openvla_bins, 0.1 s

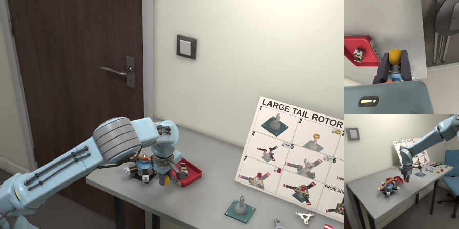R -30 225 1520, -1 84 55, -61 42 -66, 24. Camera 1092, 2 -84 -54

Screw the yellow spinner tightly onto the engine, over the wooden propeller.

120 112 133 129 98 108 0
